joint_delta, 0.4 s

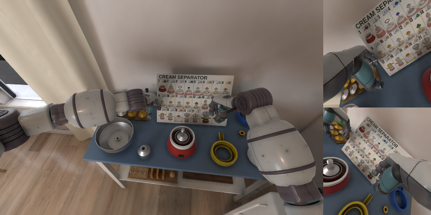R joints 12 48 11 111 52 -73 0, 586 -497 187, 0 0 -100, 99 16 0, 26, tips 21 35 153, 34 82 154, 9 81 154. L joints 80 14 -91 89 32 -67 71, 709 -174 123, 2 0 -100, -97 26 -2, 59, tips 21 -18 153, 34 -98 155, 9 -98 154. Torso joints 541. Base. Camera 147 -222 810, 65 -1 -76, -8 -99 -6

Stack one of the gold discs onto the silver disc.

R499500499499500500500501t500500499i500501500m500501500 L490519507425500548492501t500500500i500500500m500500501 B500500500
